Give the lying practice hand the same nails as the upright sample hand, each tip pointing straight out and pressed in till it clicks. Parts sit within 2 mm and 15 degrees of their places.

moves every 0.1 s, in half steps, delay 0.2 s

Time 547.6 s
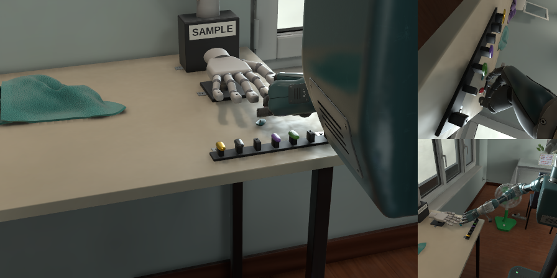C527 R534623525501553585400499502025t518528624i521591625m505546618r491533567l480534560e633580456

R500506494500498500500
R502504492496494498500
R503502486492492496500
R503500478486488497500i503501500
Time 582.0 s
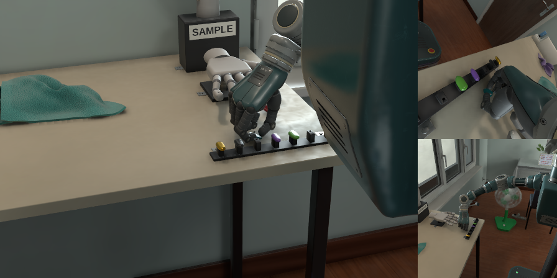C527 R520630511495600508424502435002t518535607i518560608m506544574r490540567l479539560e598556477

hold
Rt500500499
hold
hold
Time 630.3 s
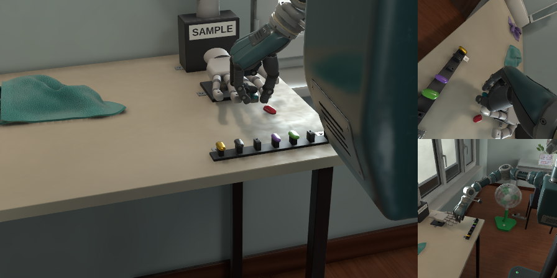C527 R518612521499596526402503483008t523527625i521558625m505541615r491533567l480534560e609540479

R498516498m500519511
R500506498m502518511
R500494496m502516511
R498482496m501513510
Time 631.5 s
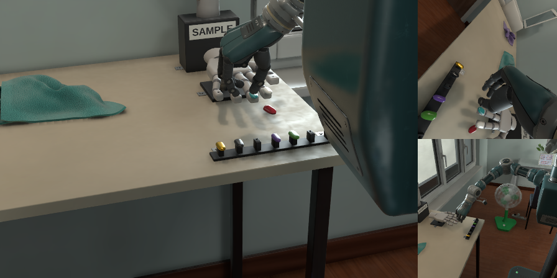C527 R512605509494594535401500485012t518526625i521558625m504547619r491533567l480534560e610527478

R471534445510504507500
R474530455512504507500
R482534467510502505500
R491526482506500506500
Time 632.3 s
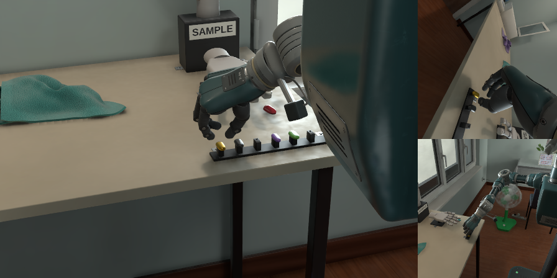C527 R502616491487588546401492487011t518526625i521558625m504546618r491533567l480534560e609549478

R500514494
R502526492
R502528492
R500520494
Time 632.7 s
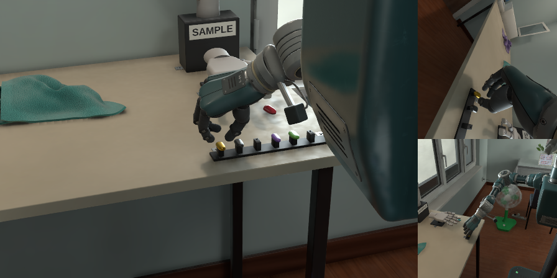C527 R502618491487588546401492487011t518526625i521558625m504546618r491533567l480534560e609550478

R500510496
hold
hold
hold
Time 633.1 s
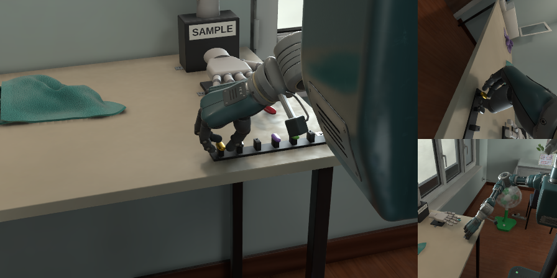C527 R502622490487588546401492487011t518526625i521558625m504546618r491533567l480534560e610554477

R500500500
hold
hold
hold
Rt499504500i500496500
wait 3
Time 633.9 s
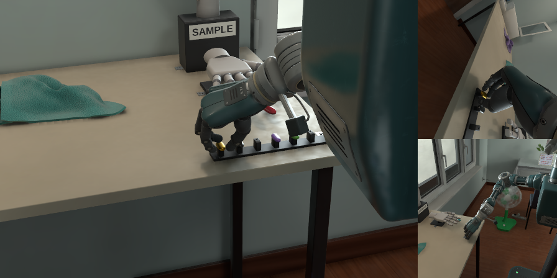C527 R502622490487588546401492487009t518528625i521556626m504546618r491533567l480534560e610554477

Rt501502499i500498499
Rt501503498i500497499
hold
Rt501504498i500497499
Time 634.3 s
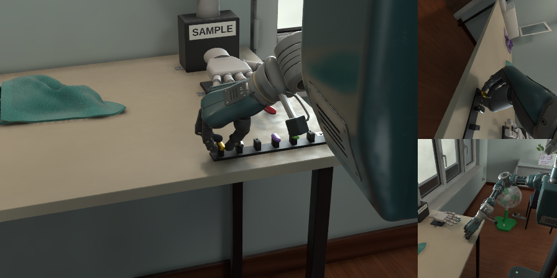C527 R502622490487588546401492487007t517529625i521555625m504546618r491533567l480534560e610554477

Ri499496499
Rt501504500
hold
hold
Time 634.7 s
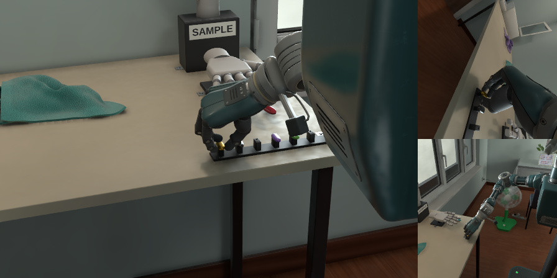C527 R502622490487588546401492487006t518530623i521555626m504546618r491533567l480534560e610554477

R500498498t500500501i501500500
R500494498t499500500i501499499
R500490496t499500500
R500488496t499501500i500498499
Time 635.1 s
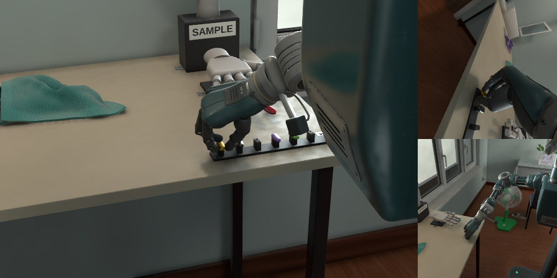C527 R503622490487588546401492487007t518529625i521555626m504546618r491533567l480534560e610554477

R498482498t500502499i500498499
R498472500t500503499i499497499
R501458510494500498500
R505450522488500497500
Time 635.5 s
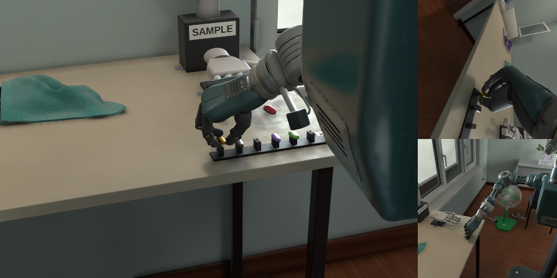C527 R503619490487588546401492487007t517529625i522554625m504546618r491533567l480534560e610552477

R508454538486498497500
R510466548484496497500
R513470555484498497500
R513474557484500497500e494470500
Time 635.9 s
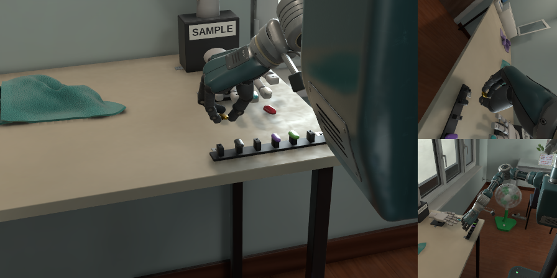C527 R504609496488592538401492486006t517529624i521554625m504546618r491533567l480534560e610539479

R511480560484500497500e510528499
R515490559482498497500e512554499
R515494559482496499500
R513496555484498499500
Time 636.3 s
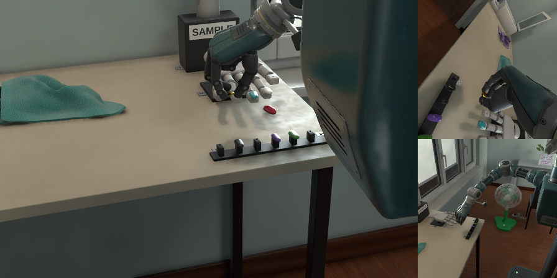C527 R507604510489596527401493487006t517529624i521554625m504546618r491533567l480534560e609532479

R510500548488498499500
R508504536490498499500
R505508522492498498500
R503508512
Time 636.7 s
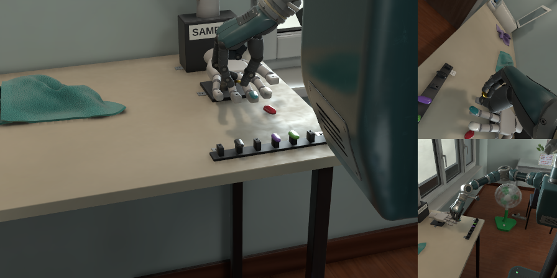C527 R510604521490598516401492486006t517529624i521554625m504546618r491533567l480534560e608541479

hold
hold
hold
R496508496516506499500
R496518494530512498500e516468499
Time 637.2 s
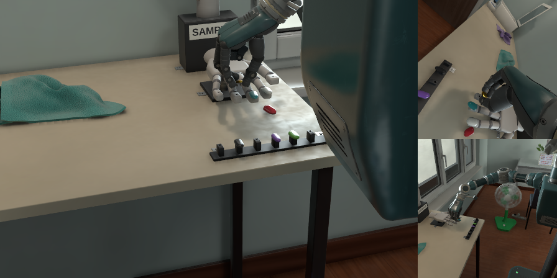C527 R511605524490599513401492486006t517529624i521554625m504546618r491533567l480534560e605544479

R495518490534516502500
R498512492532516504500
R498510492
R498504494502502502500
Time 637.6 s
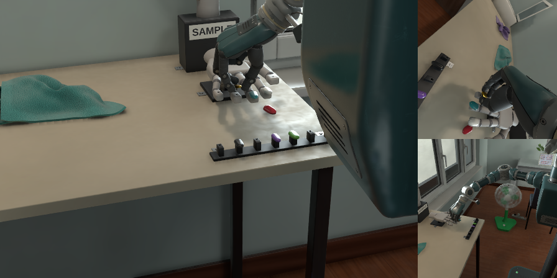C527 R511608524492596527401494491006t517529624i521554625m504546618r491533567l480534560e608538479

R500506496
hold
R500504496502502500500
R498504496504502500500t501501501i500500501
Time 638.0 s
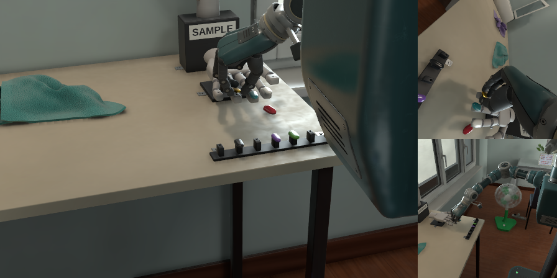C527 R510610523491592537400492495006t517529624i521554625m504546618r491533567l480534560e608535479

Rt502502500
Rt503503500i501500501m501502501
R500502496m501502502
Rt502504499i501498499m501503503
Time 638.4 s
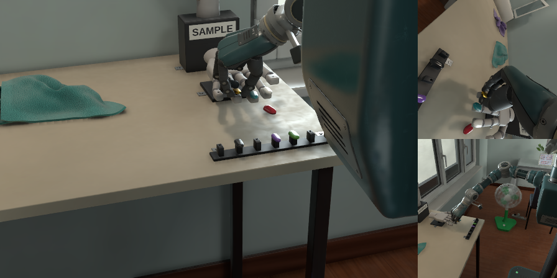C527 R510610523492592539400492496007t517529625i521555626m505546617r491533567l480534560e607534479

Rt501502499i500499499m500503503
R498502496500498500500t499501499i499502499m499503503
R500502496500494500500t498499500i498502499m498503503
R500502494500488498500t496498500i497500498
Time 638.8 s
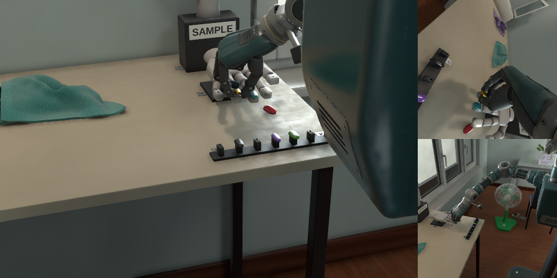C527 R511610523492592539400492496006t519530625i522555626m505546618r491533567l480534560e608534479

R502502494500486498500t498499500i498497498m498503501
R502502494500484498500t500501500i499494499m499502500e502516500
Ri501492499m500502499
R498504496t502501500i502488498m502501499
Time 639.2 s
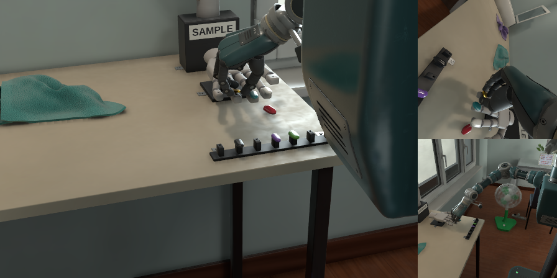C527 R511610523489592539401493489008t516529624i519556624m504547619r491533567l480534560e609537479

Rt503503500m502499499
Rt504505499i502493498m501498501
Rt505508498i501497499m501498502
Rt505511497i499501500m500498503
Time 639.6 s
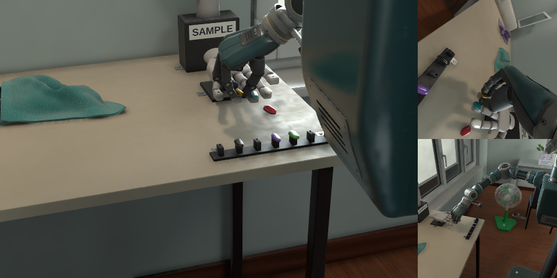C527 R510610523488592538401493485007t517527625i522551625m505547617r491533567l480534560e609537479

Rt503512497i497504500m499500503
Rt500511497i496508500m499503503
hold
R496504496t496496501i500496499m500505500
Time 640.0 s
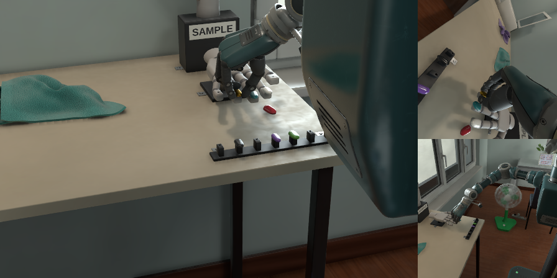C527 R511610523488592538401494485003t520531624i523555626m505542618r491533567l480534560e609537479

R496506496t494490502i501489498m500507499
R496508496t492485503m500508499
R498510498t493484502m500508500
R500508498t497490501m499506504
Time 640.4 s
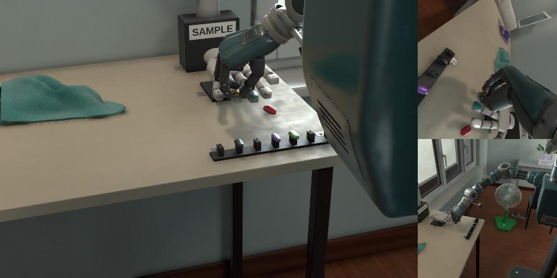C527 R511610523488592538401493485003t519534623i521559626m505545617r491533567l480534560e609537479

R502510498t502495500m499501505
R504512500t507499500m500496503
R504514500t512503500m501494499
R504516498t515508500m501489495
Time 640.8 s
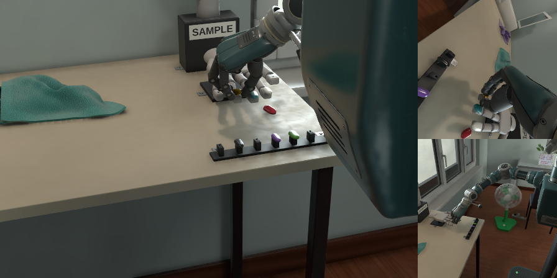C527 R510611522488592538401493485013t512524625i521550624m504553619r491533567l480534560e608538479

R504520498t517512499m501483491
R506522496t517516497m501482490
R506526496498500498500
Rt499510496m501496497
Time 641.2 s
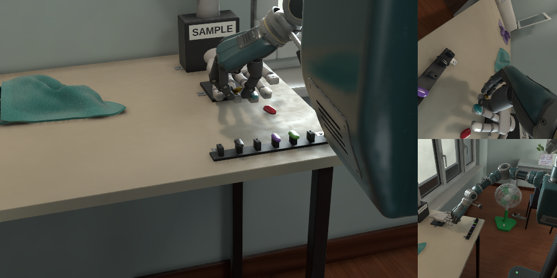C527 R509611522487591539401493484012t517523626i521550624m504551621r491533567l480534560e608538479

Rt496515493m501495495
Rt495519491m501493494
Rt500520491m500497498
Rt504519494m500502502
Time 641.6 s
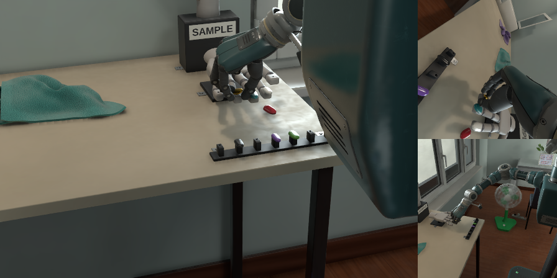C527 R510612522488591539401494484008t515526624i521552625m505546617r491533567l480534560e608539479

Rt508517497m500505505
hold
Rt511516496
Rt513517496i499494498m499503502
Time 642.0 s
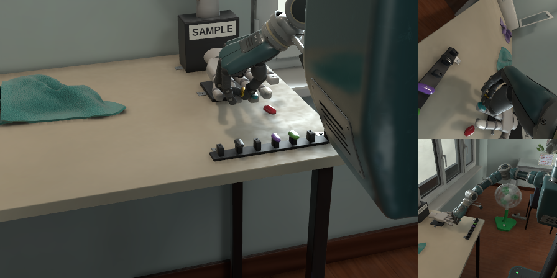C527 R511613522489592539401494485004t513531622i522554626m505545617r491533567l480534560e608539479

Rt514517495m499504502
Rt516517495i499494498
Rt517517495m500500499
Rt516505499m501498499
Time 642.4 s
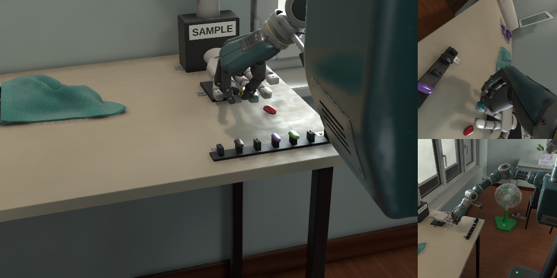C527 R511613522489591539401494485006t515531624i522555626m504548619r491533567l480534560e608539479

Rt512506501
Rt508506501
Rt505508500
Rt502510498
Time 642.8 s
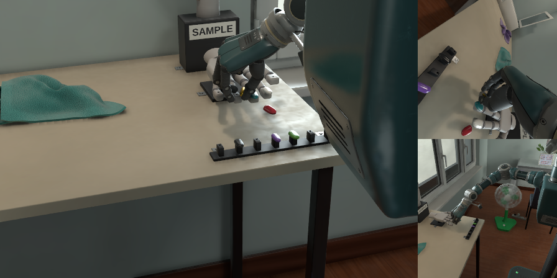C527 R510612523489591539401494484007t519529625i522555626m505547619r491533567l480534560e608538479

Rt499510498
Rt497510498
hold
hold
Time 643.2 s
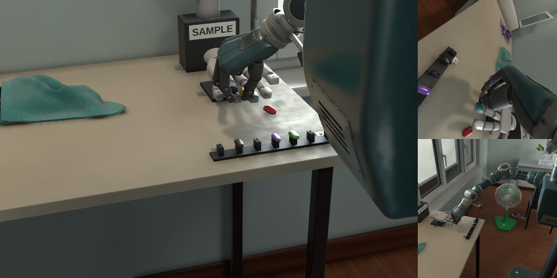C527 R510612522489591539401495485007t516528626i522554626m505547618r491533567l480534560e607538479

hold
hold
R498512500
R500510500
R500506500
